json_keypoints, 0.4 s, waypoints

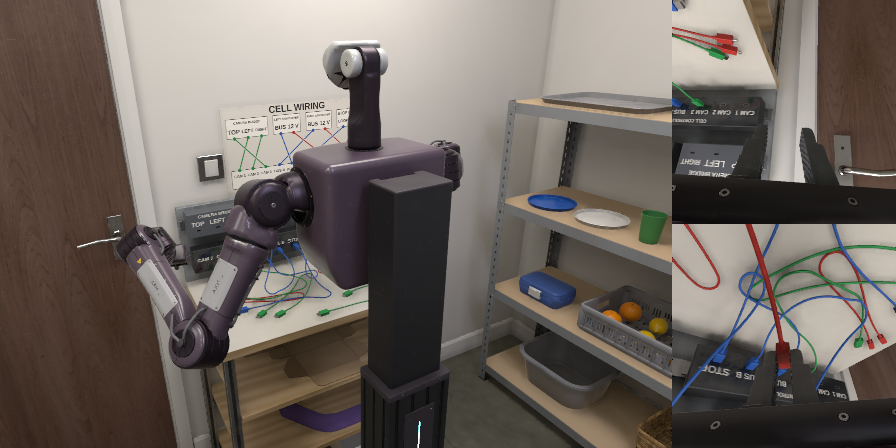R 531 -88 169, 43 31 -85, -59 81 0, 12. L 488 368 209, 74 -18 -64, 23 97 0, 31. Base. Camera -786 538 792, 82 -45 -36, -49 -87 -2
{"right": {"points": [479.0, -126.0, 270.7, 539.9, -101.0, 169.2, 521.2, -75.5, 169.2]}, "left": {"points": [398.3, 389.1, 286.4, 493.4, 392.4, 209.0, 481.8, 343.1, 209.2]}, "base": [0.0, 0.0, 0.000]}

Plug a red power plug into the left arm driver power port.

{"right": {"points": [520.5, -82.4, 313.6, 585.4, -81.2, 212.2, 581.9, -61.5, 212.2]}, "left": {"points": [398.3, 389.3, 285.9, 493.4, 392.6, 208.5, 481.8, 343.3, 208.7]}, "base": [-0.1, 0.0, 0.000]}
